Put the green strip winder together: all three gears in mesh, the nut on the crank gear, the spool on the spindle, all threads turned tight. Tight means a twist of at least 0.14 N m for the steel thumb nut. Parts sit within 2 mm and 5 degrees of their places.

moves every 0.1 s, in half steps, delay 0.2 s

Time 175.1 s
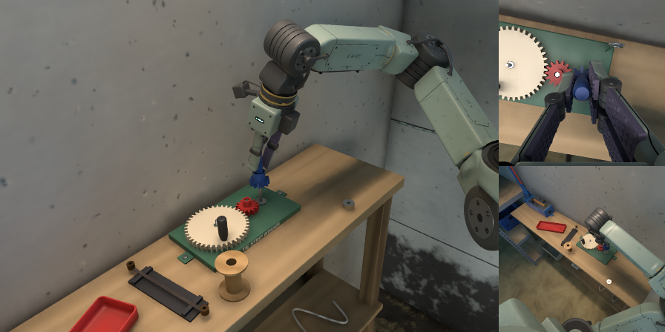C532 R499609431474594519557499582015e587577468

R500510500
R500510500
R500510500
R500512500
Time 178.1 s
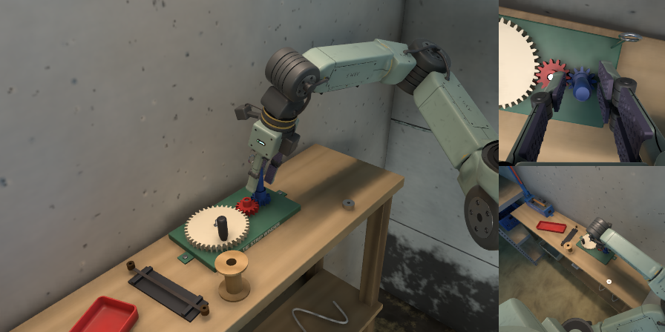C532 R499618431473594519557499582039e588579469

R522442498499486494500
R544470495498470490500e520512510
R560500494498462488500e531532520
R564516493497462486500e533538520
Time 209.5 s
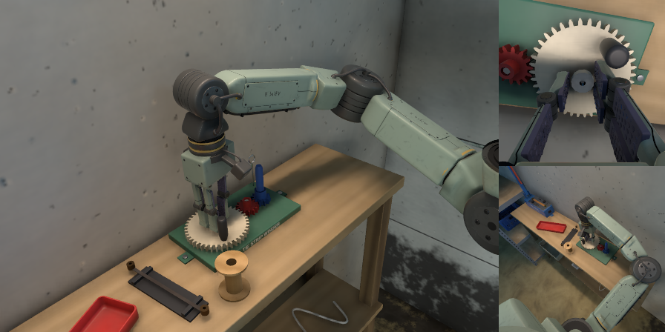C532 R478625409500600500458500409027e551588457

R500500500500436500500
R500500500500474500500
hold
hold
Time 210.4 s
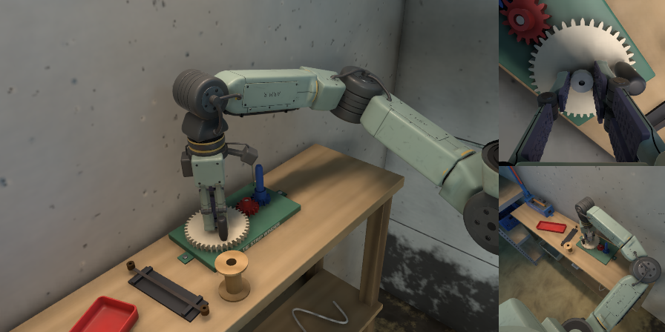C532 R478625409500600500504500400023e551588457

hold
hold
hold
R500500500500542500500
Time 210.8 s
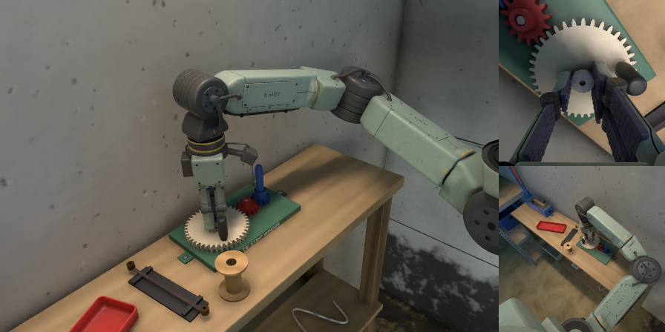C532 R478625409500600500504500400022e551588457

R500500500500586500500
R500500500500608500500
R500500500500608500500
R500500500500610500500
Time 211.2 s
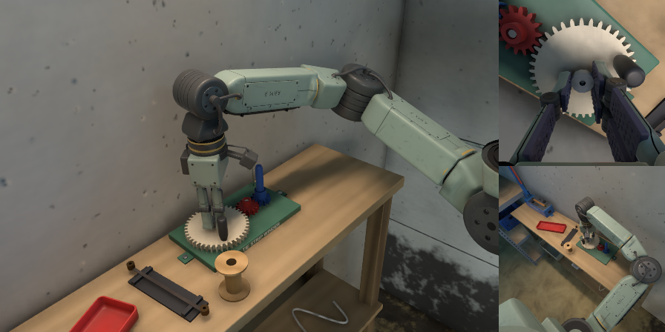C532 R478625409500600500467500406022e552585456

R500500500500608500500
R500500500500606500500
R500500500500608500500e503486495
R500500500500608500500
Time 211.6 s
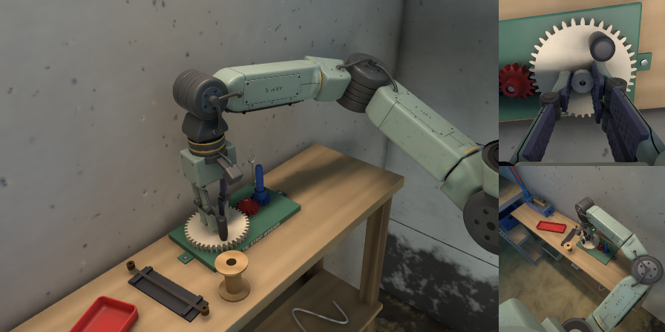C532 R478625409500600500411500455022e555579455

R500500500500610500500e502492498
R500500500500608500500e498504500
R500500502500608500500
R500500502500606500500e498506502
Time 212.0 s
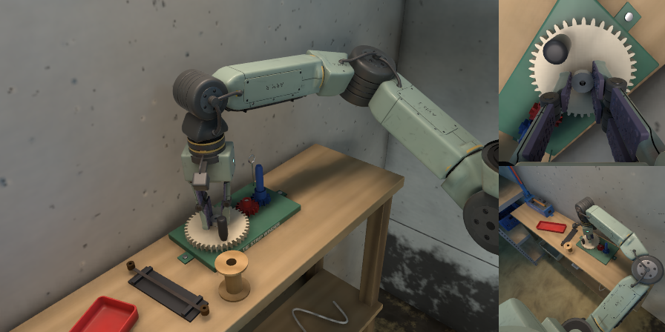C532 R478625409500600500405500530022e555578455

R500500502500608500500
R500500502500610500500e496506501
R500500502502610500500e498504500
R500500502500608500500
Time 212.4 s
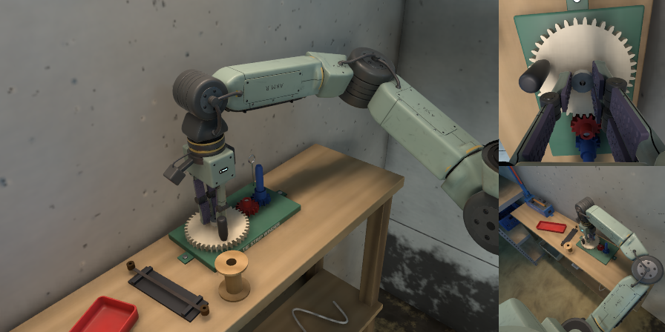C532 R478625409500600500451500587022e555578455

R500500502500604500500e498502500
R500500502502566500500
R500500502500522500510e495512503
R500500502500462500505
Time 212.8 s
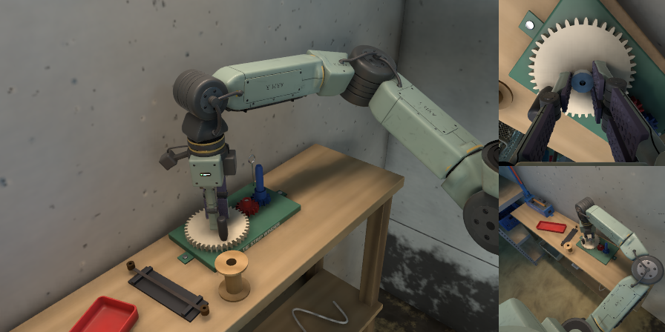C532 R478625409500600500522500598022e555579455

R500500502500418500500
R500500500502396500500
R502500498502392500500
R500500498500394500500
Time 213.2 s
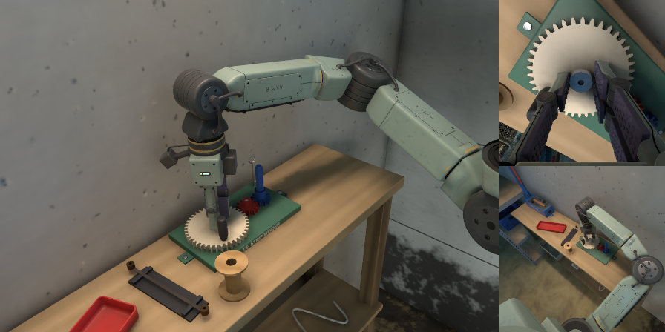C532 R478625409500600500490500599027e553583456

R500500500500392498500
R500500500500394498500e494512501
R500500500500392500500e500500500
R500500500500394500500
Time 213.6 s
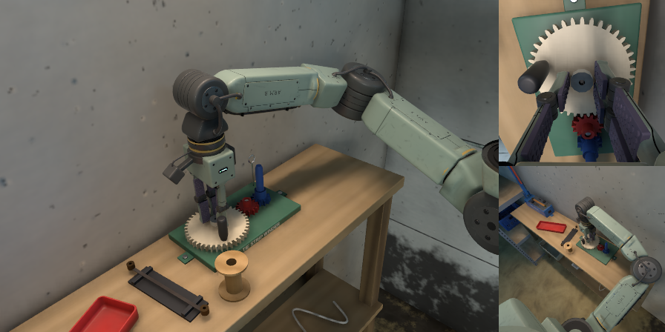C532 R478625409500600500418500557027e551588456

R500500500500392500500e500500500
R500500500500394500500e502494500
R500500500500394500500
R500500500500392500500e500500500
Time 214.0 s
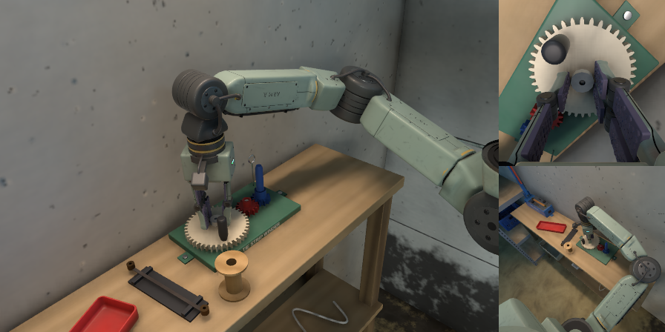C532 R478625409500600500400500495027e551587456

R500500500500394500500e504492499
R500500500500394500500
R500500500500392500500e496510501
R500502500500392500500e502496500
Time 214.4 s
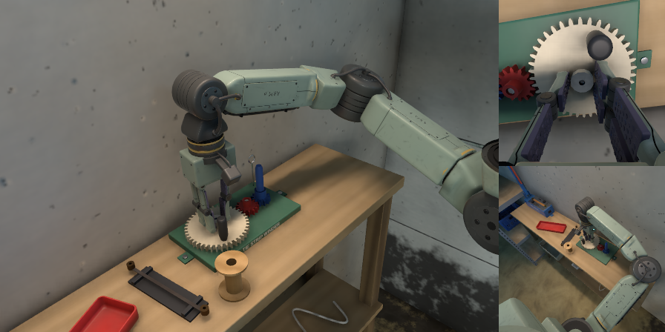C532 R478625409500600500431500428027e551587457

R500500500500402500500
R500498500500434500500
R500500500500474500500
hold
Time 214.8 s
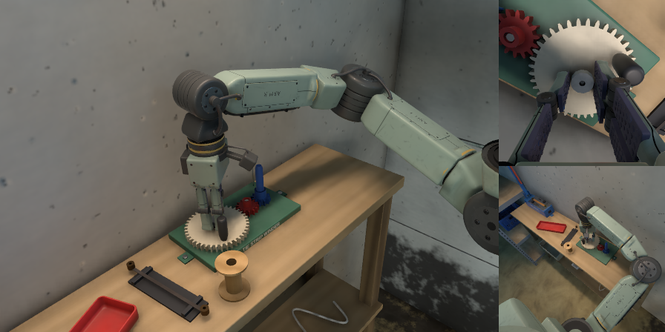C532 R478625409500600500496500400027e551588457

hold
R500500500500500500485
hold
R500502500
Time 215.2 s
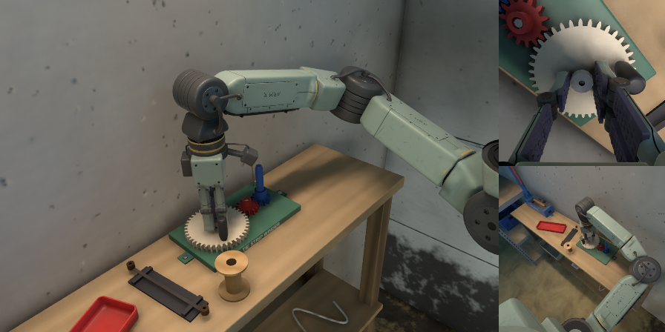C532 R478625409500600500501500400027e551588457

hold
hold
hold
hold
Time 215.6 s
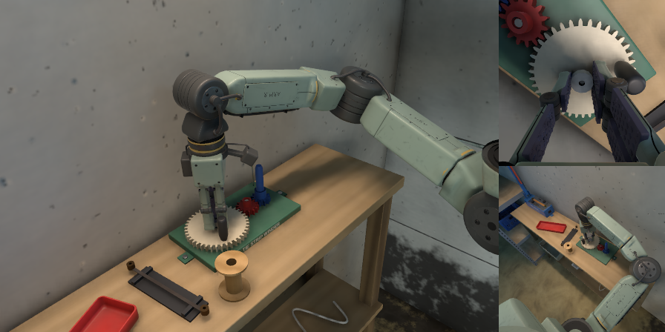C532 R478625409500600500501500400023e551588457

hold
R500502500500542500500
R500502500500584500500
R500502500500608500500
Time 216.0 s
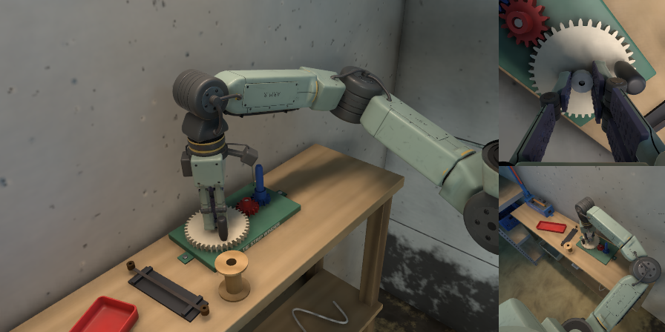C532 R478625409500600500499500400022e551588457

R500502500500608500500
R500502500500610500500e513466493
R500502502500606500500
R500502502500608500500
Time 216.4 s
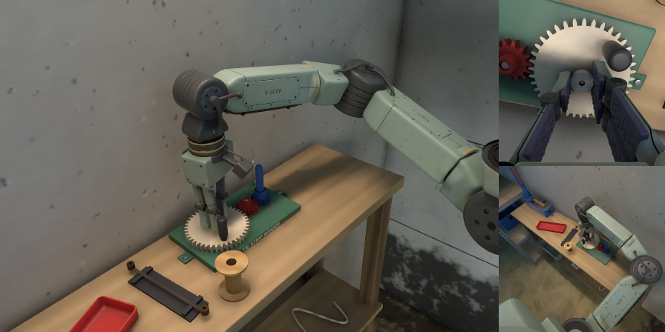C532 R478625409500600500432500426022e553582456

R500502502500608500500e504492497
R500502502500610500500
R500500502500608500500e500496498
R500500502500606500500e498504502
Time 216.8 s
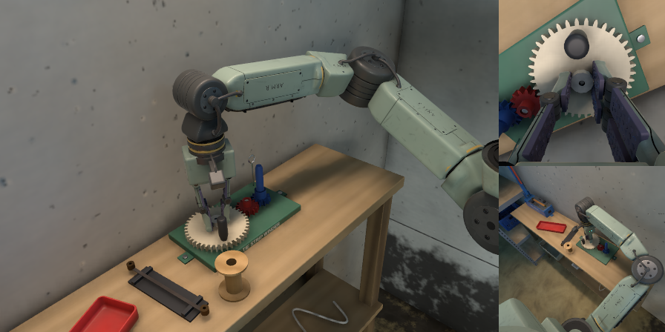C532 R478625409500600500400500494022e555578455

R500500502500606500500
R500500502500608500500e498506502
R502500502500608500500
R502500502500608500500e496508503
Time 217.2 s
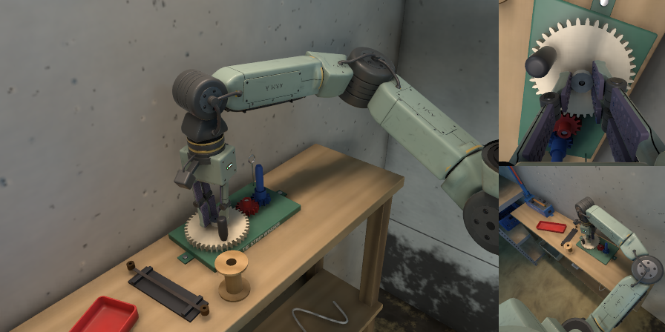C532 R478625409500600500423500563022e555578455

R502500502500606500500e498506502
R502500502500608500500
R502500500500602500500e498502500
R502500500500566498500
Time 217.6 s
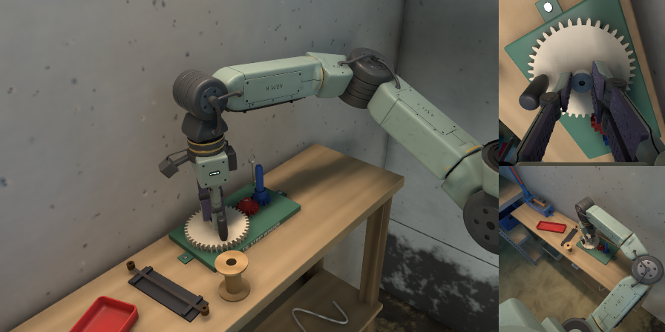C532 R478625409500600500488500599022e555578455

R502500500500520498510
R502500500500462500505
R502500500500418500500e489530506
R500500500500396500500
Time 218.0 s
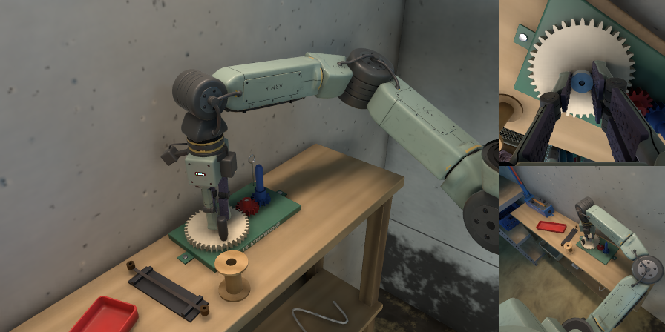C532 R478625409500600500523500597024e554580455

R500502500500392500500
R500500500500392500500
R500500500500394500500
R500500500502394500500e495498497
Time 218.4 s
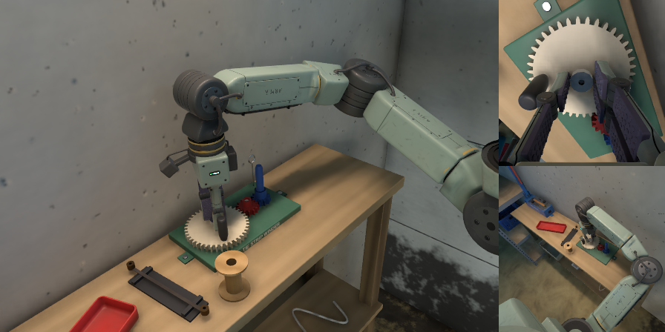C532 R478625409500600500453500588027e552587457

R500500500502394500500
R500498500500392500500
R500500500500392500500e498504500
R500500500500392500500e504490499
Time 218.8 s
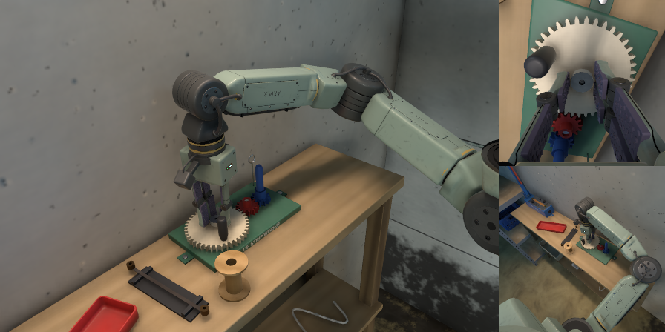C532 R478625409500600501406500533027e551588457

R500500500500394500500
R500500500500392498500e500500500
R500502500500392500500e502496500
R500500500500394500500
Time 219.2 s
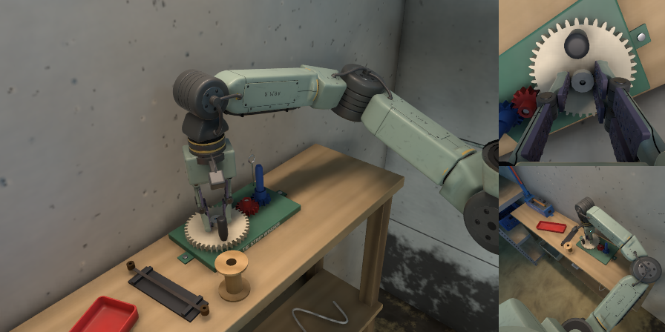C532 R478625409500600500409500458027e551588457

R500500500500394500500e500496498
R498500500500394500500e502492498
R500498500500400500500
R500500500500434500500
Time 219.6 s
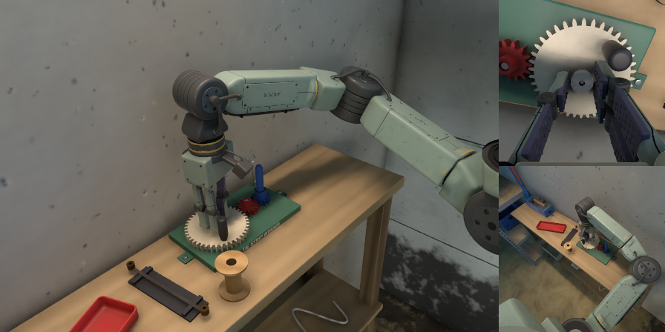C532 R478626409500600500463500407027e552587456

hold
hold
R500500500500500500500
R500500500500500500485
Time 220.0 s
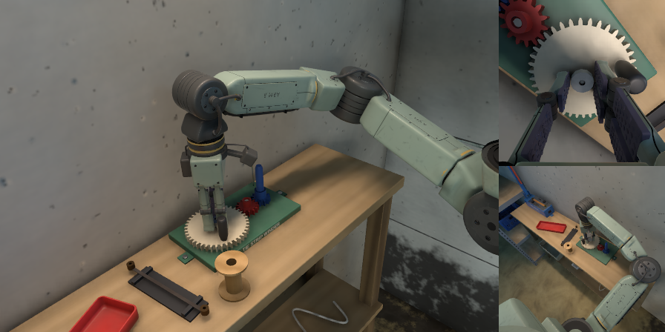C532 R478625409500600500501500400027e551588457

hold
hold
hold
hold
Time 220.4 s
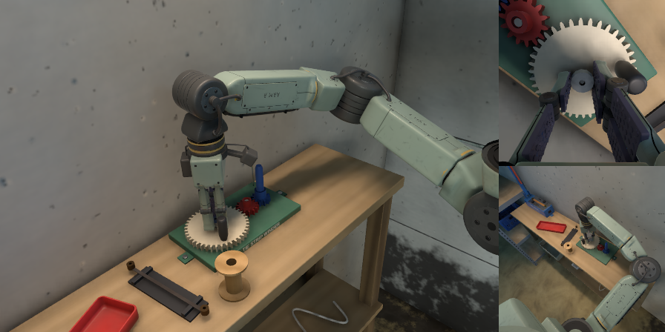C532 R478625409500600500501500400023e551589457

hold
hold
hold
hold
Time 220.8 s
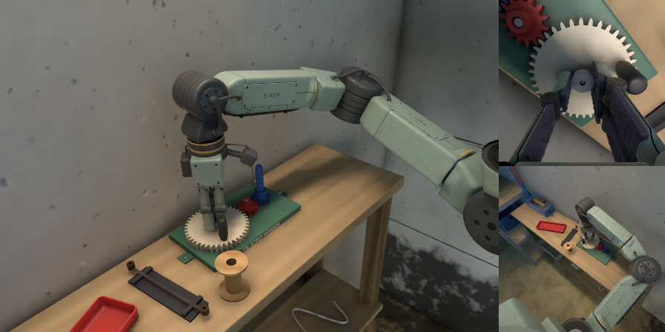C532 R478625409500600500501500400022e551588457

hold
R500500500500546500500
R500500500500592500500
R500500500500616500500
R500500500500616500500
R500500500500614500500
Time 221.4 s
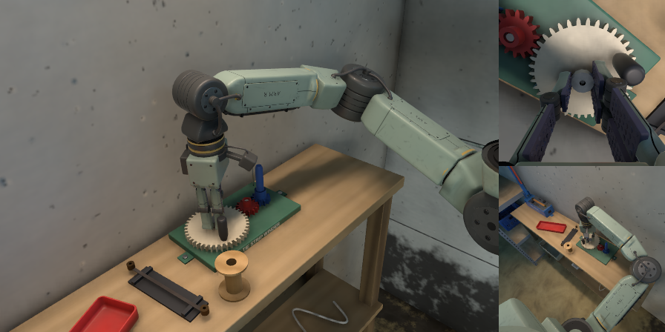C532 R478625409500600500461500408022e552585456

R500500500500614500500
R500500500500616500500
R500500500500616500500e503486495
R500500500500616500500
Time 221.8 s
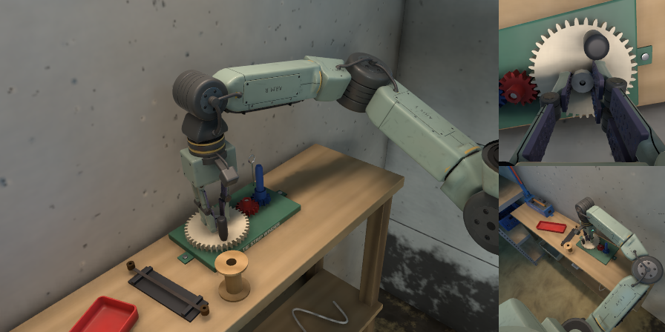C532 R478625409500600500406500466022e555579455

R500500500500612500500e498504500
R500500500500590500500e496508503
R500500500500570500500
R500500500500558500500
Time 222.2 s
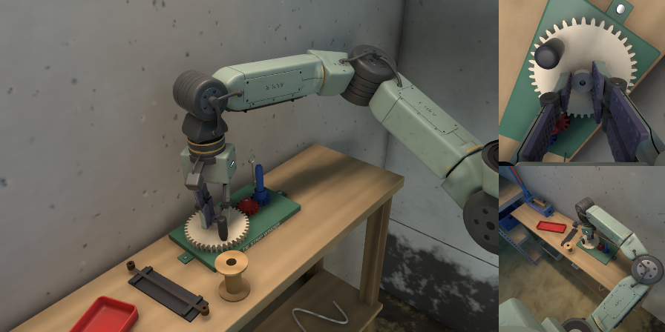C532 R478626409500600500410500543022e555579455

R500500502500552500500e498502500
R500500502500554500500e495514503
R500500502500554500500
R500500502500554500500
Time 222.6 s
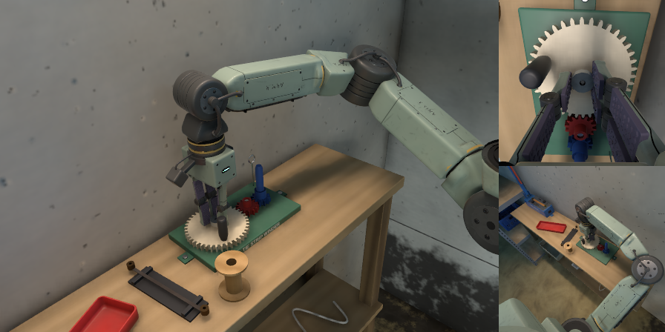C532 R478626409500600500434500575022e555579455

R500500502502552500500
R500500502502540500500e498498498
R502500502500526500500
R502500502500520500500e495514505
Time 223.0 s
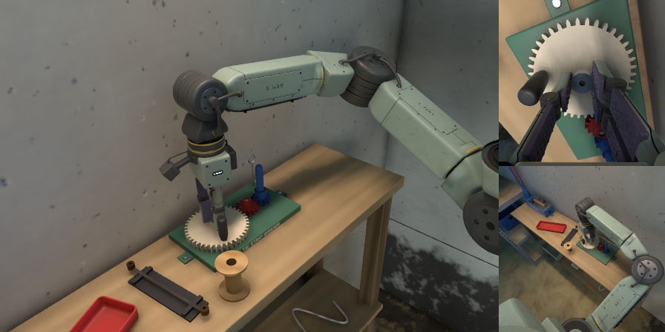C532 R478626409500600500466500594022e555578454

R500500500500500500500e500500500
hold
hold
hold
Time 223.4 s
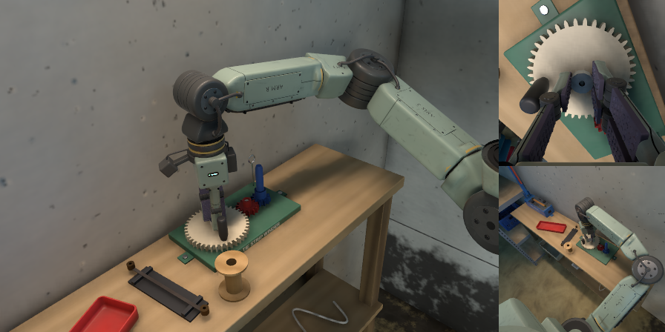C532 R478626409499600500473500596022e555578455

hold
R500500500500544500500e496510503
R500500500500586500500e498506502
R500500500500586500500
R502500500500558500500
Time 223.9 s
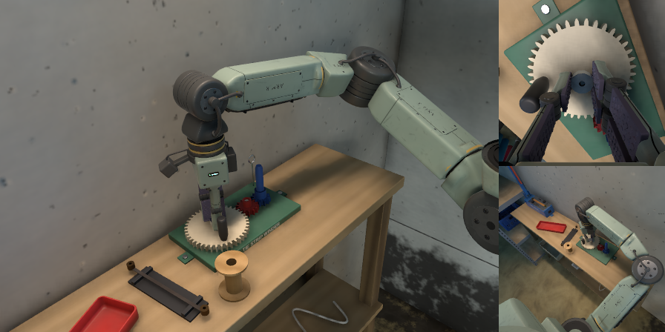C532 R478626409499600500491500600023e555579455

R498500500500530500500
hold
hold
R500500500500500500510
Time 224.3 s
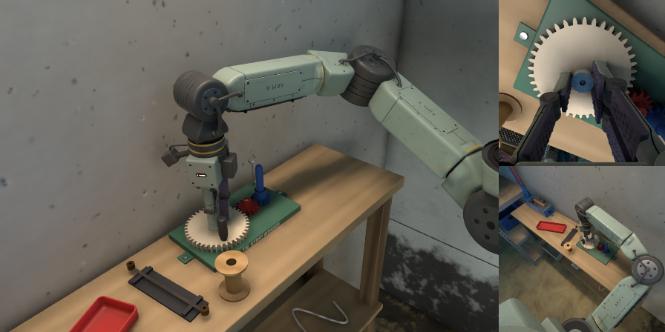C532 R478626409500600500526500597022e555578454

R500498502500500500505
hold
hold
hold
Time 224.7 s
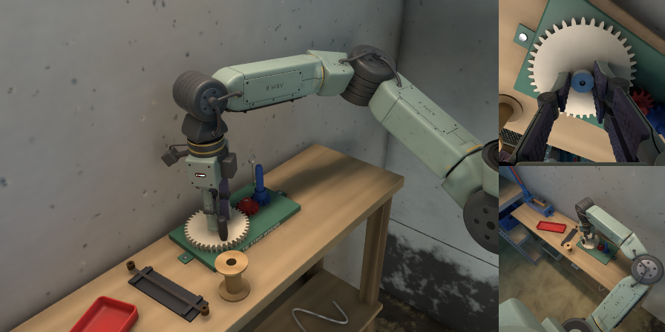C532 R478625409500600500526500597027e555577455

hold
R500486498500500500540
R500468498500500500540
R500440498500500502540
R503426493501496504540e498486490
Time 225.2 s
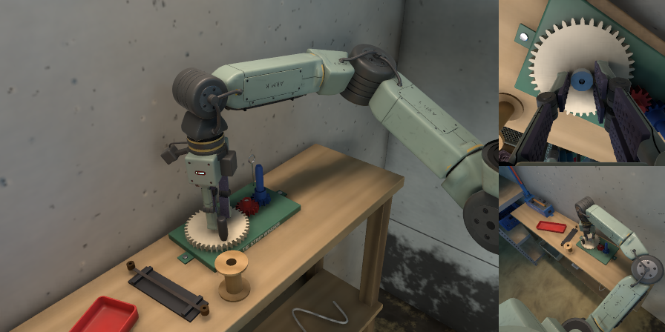C532 R478621409500600500526500597034e555576454

R510432461501486514540e500498498
R522456428503478524533e509498504
R529480404504474530500e506510509
R531496402504474530500e492524510
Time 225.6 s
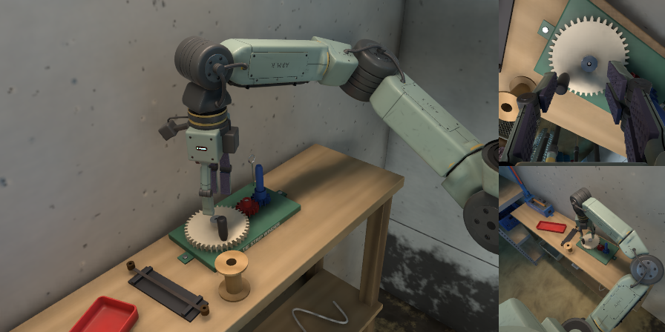C532 R480610402490600500518501598064e556574453

R528508407503474526500e489522506
R526512415503476524500
R521516432502480518500
R515520452499484515500e486524503
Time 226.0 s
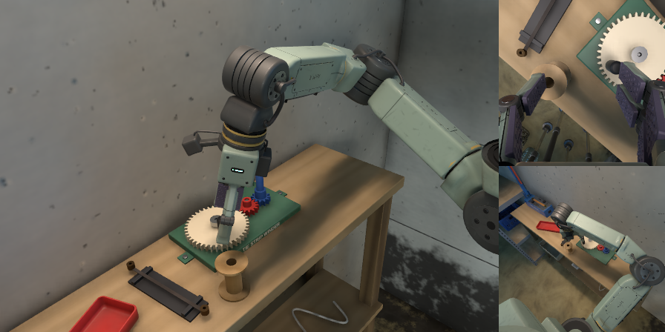C532 R487611381469595499498500600080e555577454

R509522472498490511500e481538506
R503520485499494506500e483538508
R501512496e491522504
R500506500500498500500
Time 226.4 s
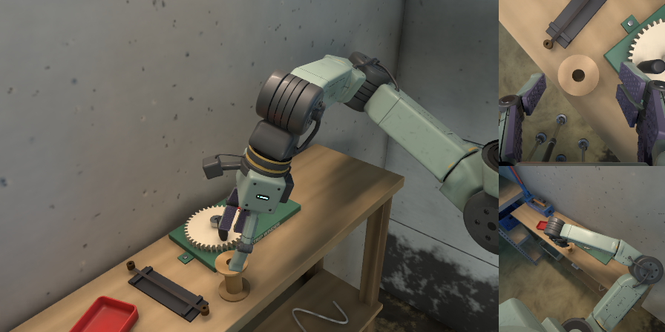C532 R489614376463593497492500600080e552582455

hold
R500500500
hold
R498504498
R496512499
R491522498500502500500
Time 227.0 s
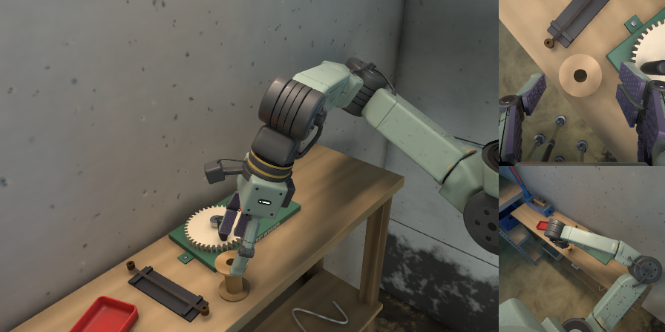C532 R489615376463593497491500600080e551584455

R491528498
R491528498
R494522499500500500460
R496516501500500500460
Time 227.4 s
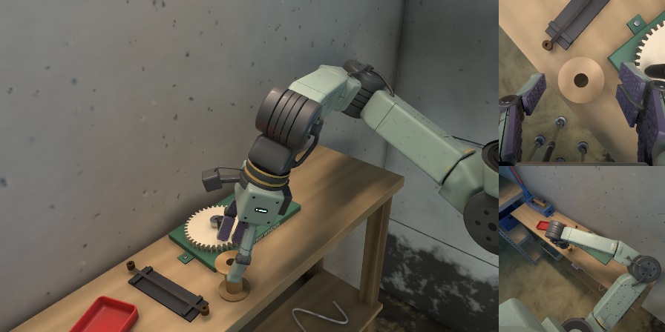C532 R487619375463593497491500600080e550585455

R500510500500500500460
R500506500500500500460
R500502500500500500460
R500500500500500500460
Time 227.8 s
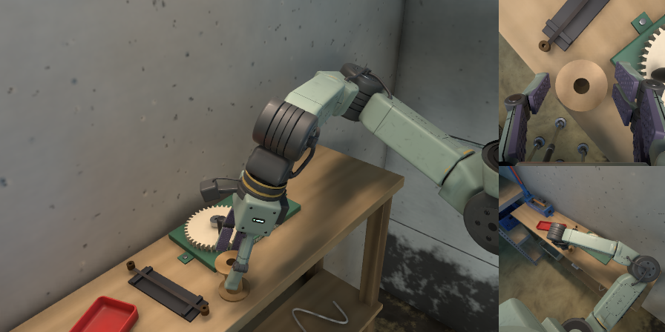C532 R487623375463593497491500600063e550586455

R500500500500500500490
R500500500500500500490
R500500500500500500490
hold
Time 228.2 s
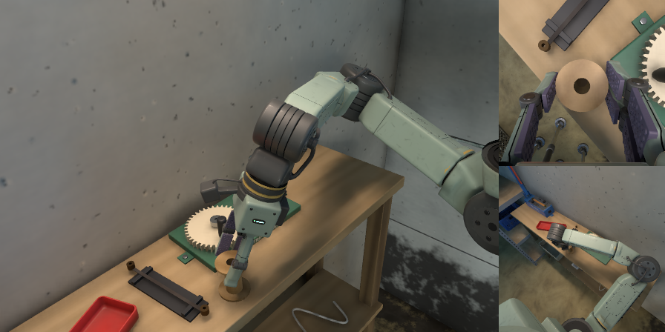C532 R487623375463593497491500600052e550586455

hold
R500488500
R500474502500502500500
R504454509500504500500
R508438521500508500500
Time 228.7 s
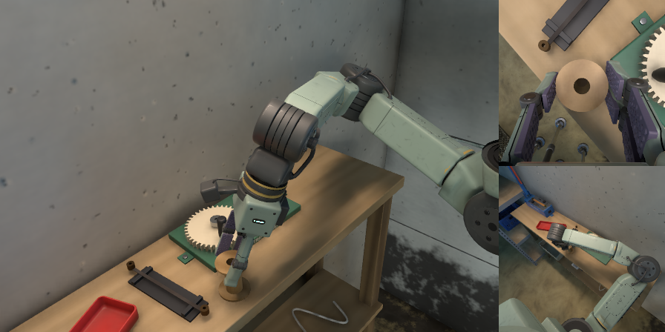C532 R487621375463593497492500600051e550585455

R519428543500514500500
R527430564500520502500
R531440583500522500500e559488531
R533452593500522500500e562498534
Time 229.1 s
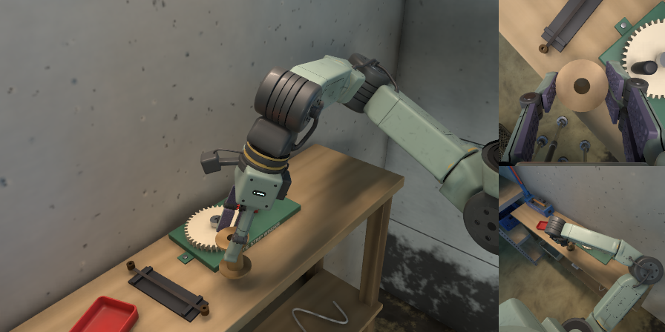C532 R489609381463593500499500600051e557579457

R530464598500522500500e562506534
R529468600500522500500
R523472601500520498500
R518474598502520500500
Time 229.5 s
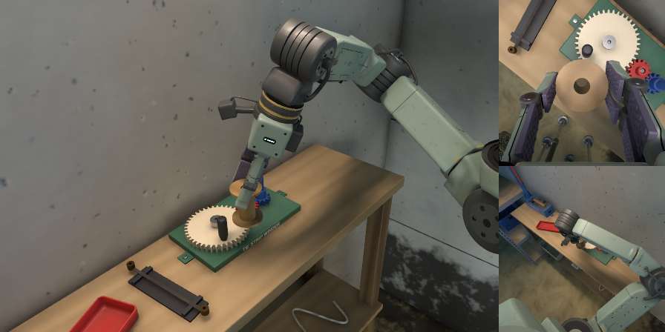C532 R495599400462592505515501599051e570580464

R516480591502518500500
R512484581500516500500
R509492565500514500500
R506498552502512500500e534496505
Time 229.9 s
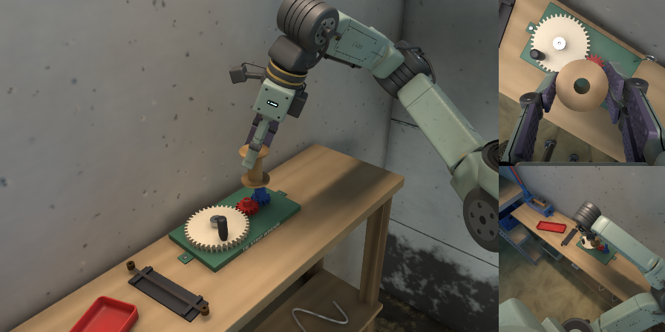C532 R499594420463593510527501596051e581581468

R505504534502508500500e533488501
R502506520e526486499
R502506508500502500500e514492499
R500504502
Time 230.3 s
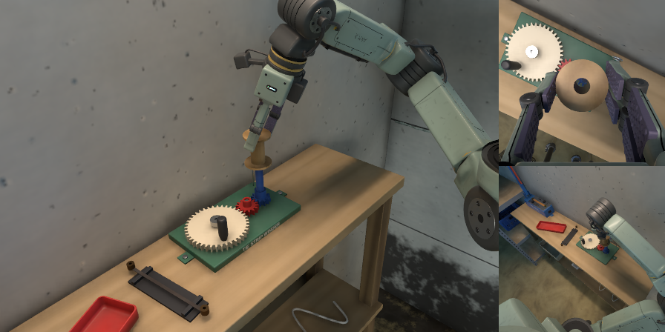C532 R500594430464593512534501594051e587580469

hold
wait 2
R500502500
R500506500
R500510500
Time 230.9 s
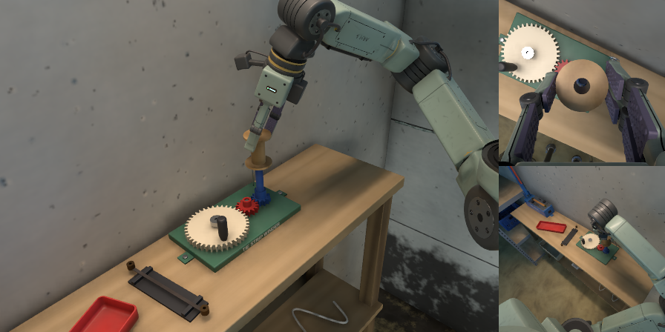C532 R500595430464593513535501594051e587579469

R500510500
R500512500
R500512500
R500512500
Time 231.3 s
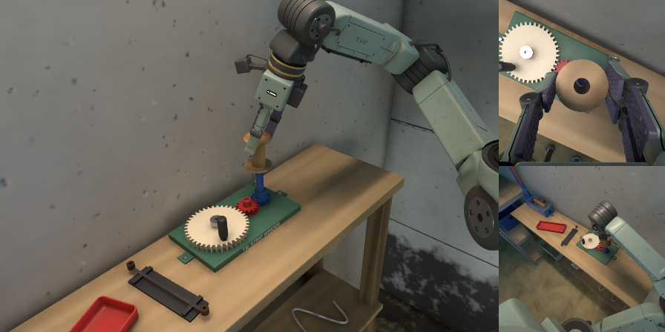C532 R500597430464593513535501594051e588580469

R500512498
R500512498
R500512500
R500512500
